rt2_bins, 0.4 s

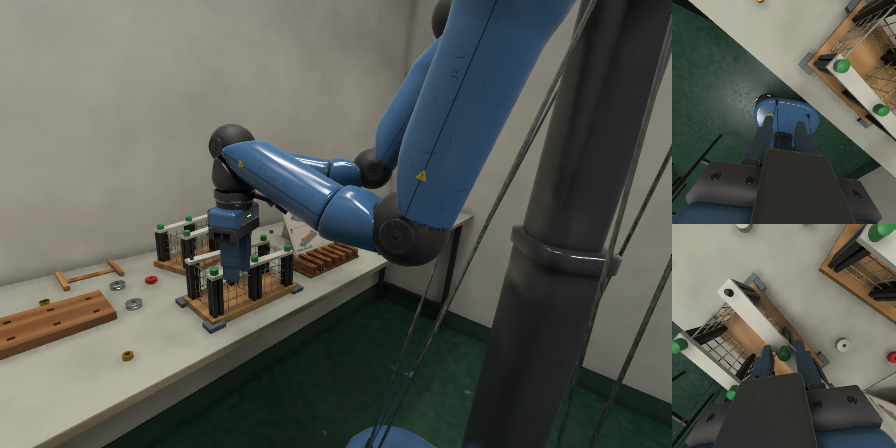R 576 -123 135, 14 8 -99, 50 -87 0, 32. L 446 84 176, 0 1 -100, 0 -100 -1, 32. Base. Camera 182 565 439, 16 -94 -30, -98 -19 7

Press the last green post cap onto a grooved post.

0 128 128 130 128 128 128 169 128 128 128 128 128 128 169 128 128 128
